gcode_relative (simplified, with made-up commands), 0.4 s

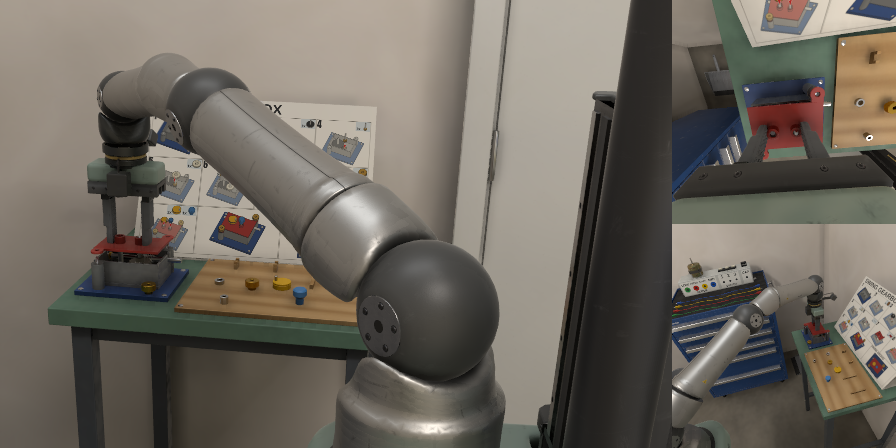R 464 -587 75, -1 1 -100, -100 6 1, 47. Base. Camera 103 604 502, 2 -95 -31, -100 -4 4

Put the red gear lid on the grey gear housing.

G91 G1 X0.1 Y0.0 Z-9.5 A0.0 B0.0 C0.0 S36.6
